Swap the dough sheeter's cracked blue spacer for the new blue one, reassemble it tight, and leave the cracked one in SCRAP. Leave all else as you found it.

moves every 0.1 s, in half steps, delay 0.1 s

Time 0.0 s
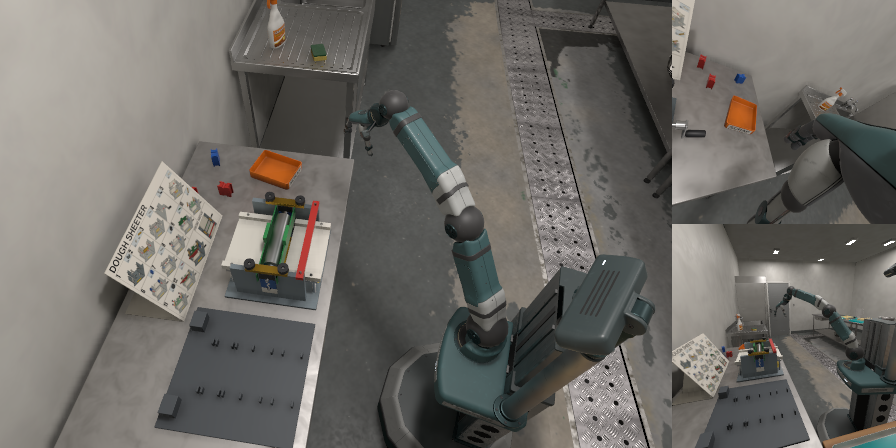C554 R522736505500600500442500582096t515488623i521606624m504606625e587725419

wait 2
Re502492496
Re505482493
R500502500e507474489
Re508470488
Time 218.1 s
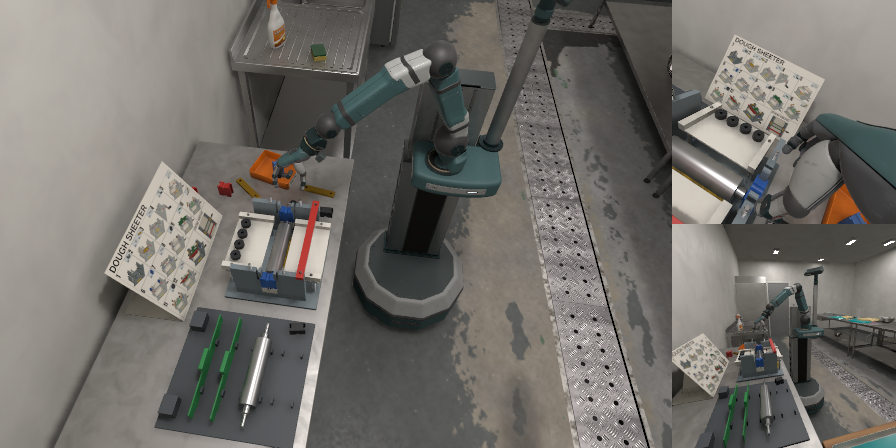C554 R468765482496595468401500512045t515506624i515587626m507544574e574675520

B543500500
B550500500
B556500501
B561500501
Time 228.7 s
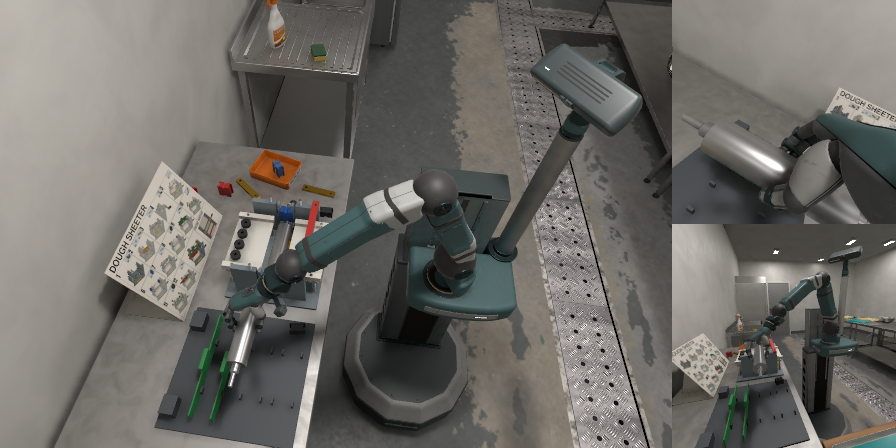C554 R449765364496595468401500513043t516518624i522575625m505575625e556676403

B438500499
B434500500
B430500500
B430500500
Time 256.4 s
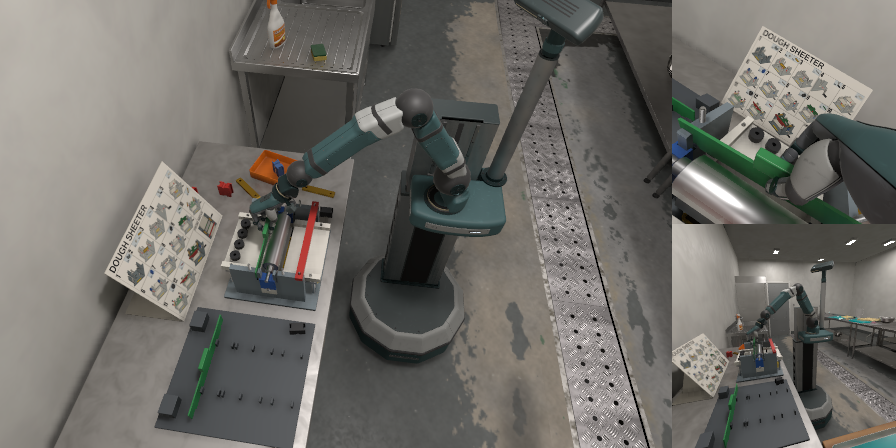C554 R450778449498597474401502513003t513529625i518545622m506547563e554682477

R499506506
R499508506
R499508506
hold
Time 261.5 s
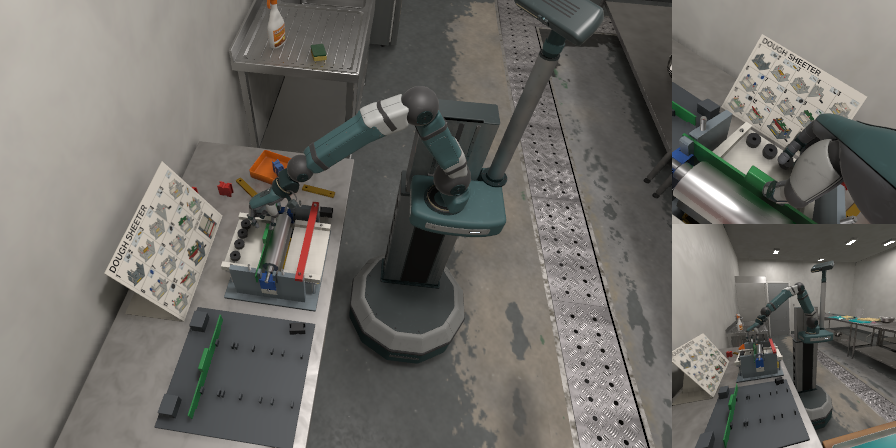C554 R449772449498597475401501512017t515524625i515568625m506544574e557680478

R419476485499502502500
R415474485
R418476487498502504500
R434482491
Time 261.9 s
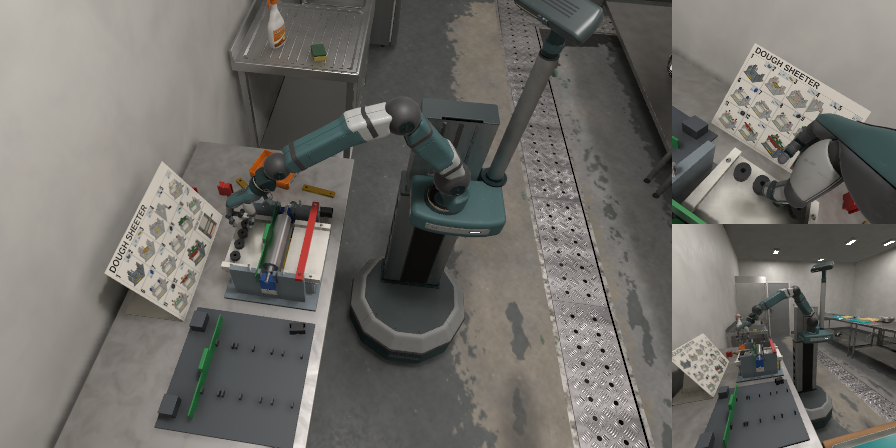C554 R435768447497597475401501513017t515524625i515568625m506544574e547687476

R454486493
R477492496
hold
hold
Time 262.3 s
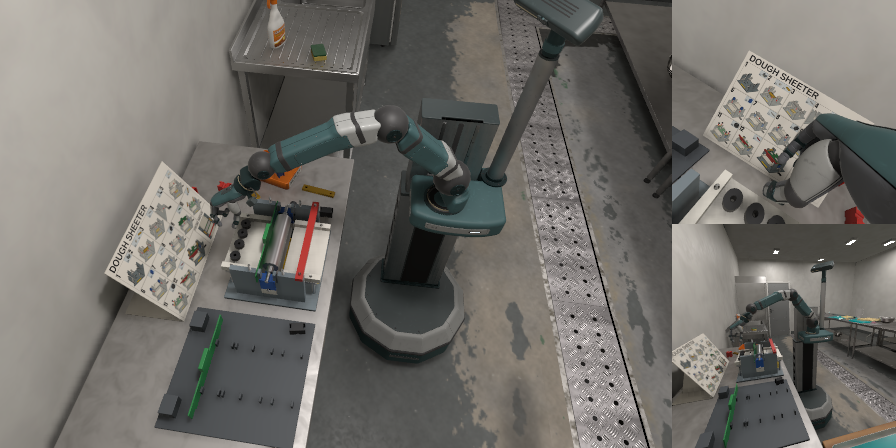C554 R424765445496596474401499514017t515524625i515568625m506544574e540693475

hold
B503500500
B510500500
B520500500
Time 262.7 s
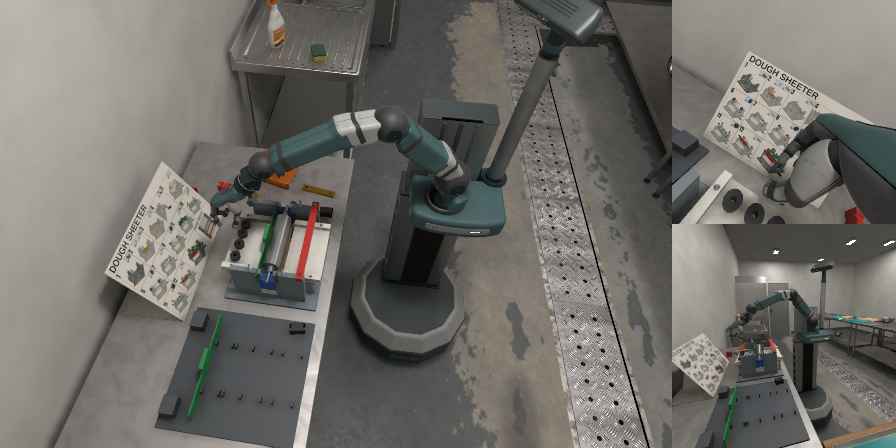C554 R424765445496596474401499514017t515524625i515568625m506544574e540693475

B532500500
B542500500
R499500497 B551500500
B557500501
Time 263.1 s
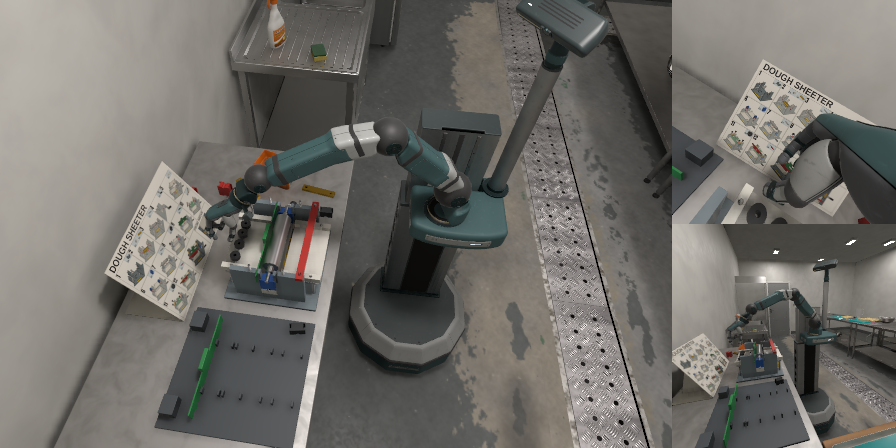C554 R423765430496596474401499514017t515524625i515568625m506544574e538693463

B563500501
B567500501
B570500500
B570500500
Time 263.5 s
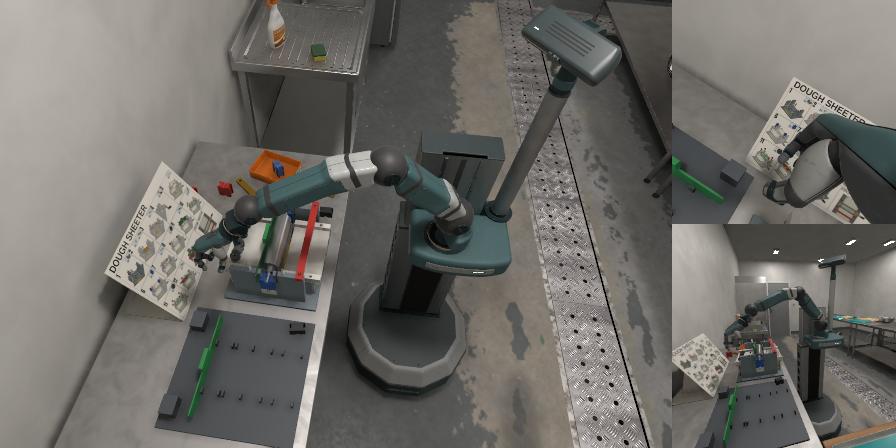C554 R420765407496596474401499513017t515524625i515568625m506544574e535693437

B568500500
B564500500
B559500500
B552500500
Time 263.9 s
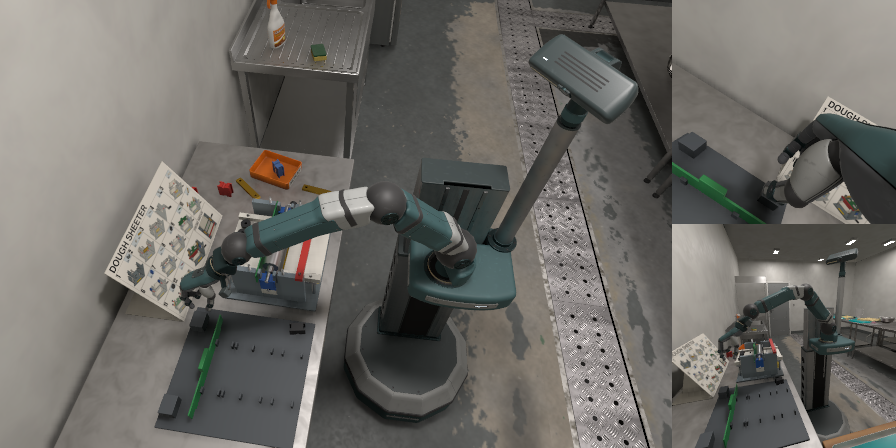C554 R417765375496596474401499513017t515524625i515568625m506544574e532693408

B543500501
B533500501
B523500500
B512500500
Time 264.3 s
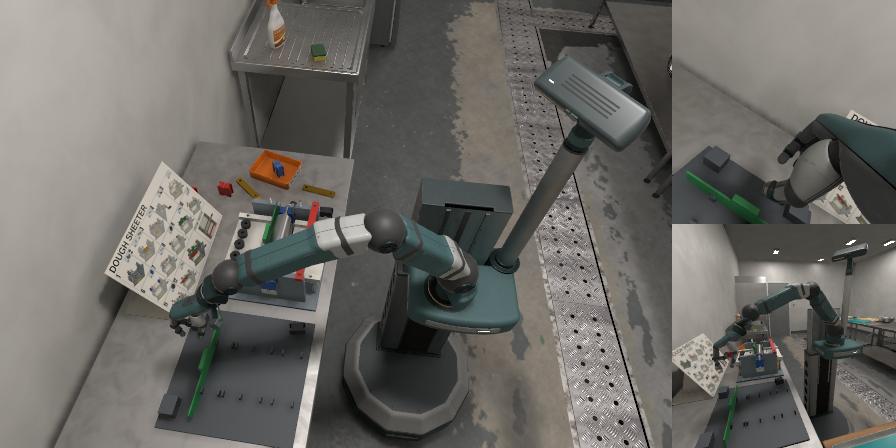C554 R415765358496596474401499513017t515524625i515568625m506544574e530693390

hold
hold
hold
hold
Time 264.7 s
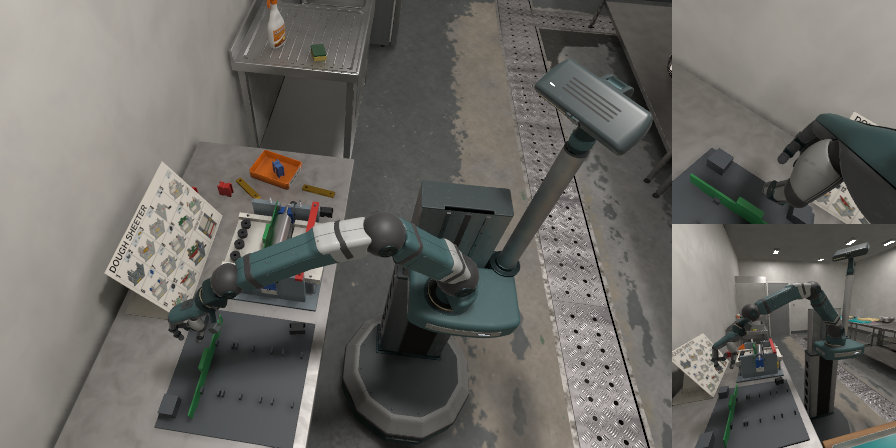C554 R415765356496596474401499513017t515524625i515568625m506544574e530693387

hold
hold
hold
hold
R499522497
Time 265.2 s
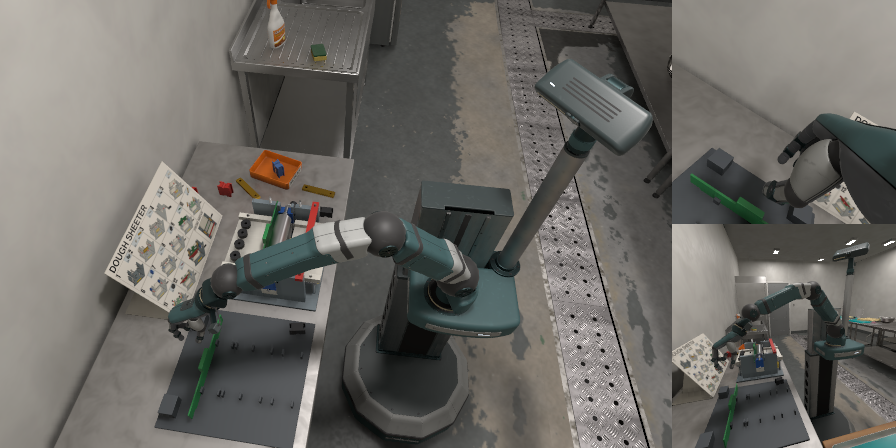C554 R415765356496596474401499513017t515524625i515568625m506544574e530693387

R499546497
R499576497
R499596497
R501606498
